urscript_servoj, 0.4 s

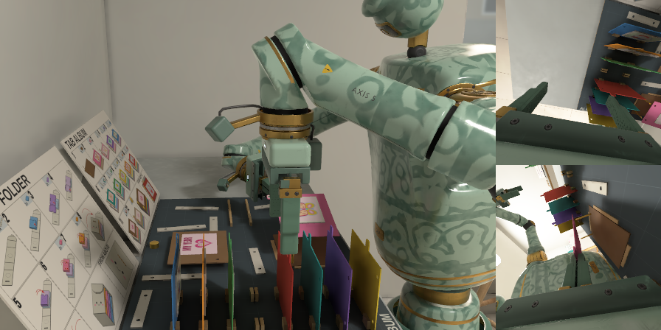R joints 58 51 -66 105 162 -79 29, 373 -87 890, -44 87 -23, 0 -25 -97, 1. L joints 102 76 -69 110 152 -141 90, 436 405 1021, 0 -1 -100, -1 -100 1, 110. Torso joints 240. Base. Camera 521 1000 1266, -7 -96 -26, -100 7 0
servoj([1.0118, 0.8915, -1.1515, 1.8337, 2.8225, -1.3865, 0.5125]) # right
rq_move(253) # right
servoj([1.7795, 1.3275, -1.1992, 1.9185, 2.6588, -2.4609, 1.5630]) # left
rq_move(0) # left
set_torso([0.240])
set_base([0.000, 0.000, 0.0000])

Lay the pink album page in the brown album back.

servoj([0.9974, 0.8712, -1.1555, 1.8354, 2.7888, -1.3495, 0.5066]) # right
rq_move(255) # right
set_base([0.000, 0.000, -0.0005])
